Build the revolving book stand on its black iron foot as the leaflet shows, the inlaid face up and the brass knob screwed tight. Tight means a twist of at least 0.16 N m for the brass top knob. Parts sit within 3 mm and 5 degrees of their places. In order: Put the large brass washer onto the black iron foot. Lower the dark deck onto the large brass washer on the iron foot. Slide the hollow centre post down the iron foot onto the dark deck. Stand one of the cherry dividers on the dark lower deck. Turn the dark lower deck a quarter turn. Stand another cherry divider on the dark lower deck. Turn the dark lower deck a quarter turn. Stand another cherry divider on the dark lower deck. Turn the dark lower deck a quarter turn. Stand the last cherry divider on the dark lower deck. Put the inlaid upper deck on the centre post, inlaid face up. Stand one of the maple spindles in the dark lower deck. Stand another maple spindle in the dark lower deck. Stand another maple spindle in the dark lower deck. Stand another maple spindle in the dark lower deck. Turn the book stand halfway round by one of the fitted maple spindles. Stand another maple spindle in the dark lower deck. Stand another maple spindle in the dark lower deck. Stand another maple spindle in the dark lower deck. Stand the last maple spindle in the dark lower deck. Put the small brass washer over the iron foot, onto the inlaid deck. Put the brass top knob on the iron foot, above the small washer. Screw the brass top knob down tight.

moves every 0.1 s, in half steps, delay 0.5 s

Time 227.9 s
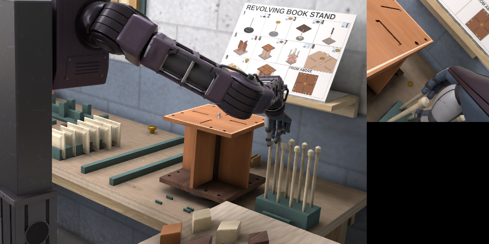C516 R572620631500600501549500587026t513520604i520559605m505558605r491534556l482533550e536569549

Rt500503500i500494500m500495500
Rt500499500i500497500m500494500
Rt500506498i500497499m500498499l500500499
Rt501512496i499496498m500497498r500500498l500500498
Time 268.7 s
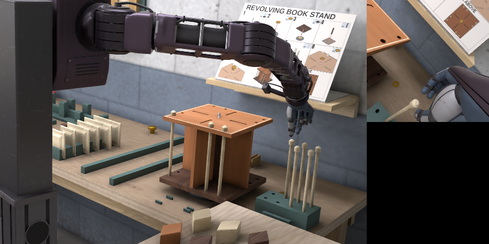C516 R587612632499600500549500587026t512520604i520559605m506559605r492533555l482533550e543542560

R496522500
R496514500
hold
hold
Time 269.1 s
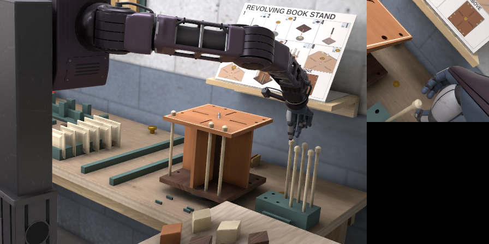C516 R587617633500600500549500587026t512520604i520559605m506559605r492533555l482533550e542545562

Rt500504500i500495500m499495500
hold
Ri499495500m500495500
Rt500503500i499495500m500495500
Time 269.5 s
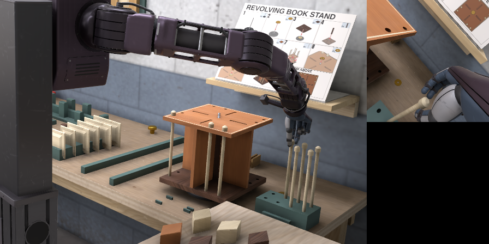C516 R587621633500600500549500587026t512520604i520559605m506559605r492533555l482533550e542548563

Rt500503500i500495500m500495500
Ri500495500m500495500
Rt500498500i500495500m500495500
Ri500495500m500494500
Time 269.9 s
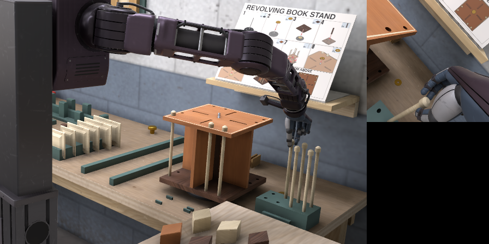C516 R587621633500600500549500587018t513523604i520554605m505554605r492533555l482533550e542548563

Rt500503499i500499499m500499499
Rt501510498i499499499m500499498r500501499l500500499
Rt501515497i499498499m500498498r500500497l500500498
Rt501514497i499496499m500495498
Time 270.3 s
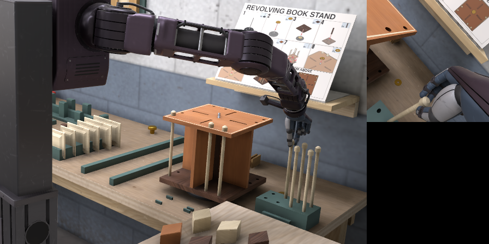C516 R587621633500600500549500587012t513525604i520549606m505549606r492533555l482533550e542548563

Rt501511497i499494498l501500498
Ri499493497m499493497r500500498l501501498
Rr500500498
Rr500500498l500500498
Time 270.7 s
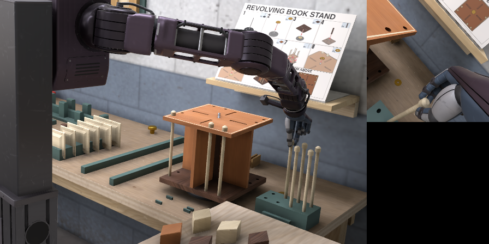C516 R587621633500600500549500587010t513525604i520548605m505548605r492534555l482533549e542548563

hold
Rt501512496m500495497r500500498l500500498
R498486500
R496466502
R496444502t500511497m500495498r499501499l500501499e503464488
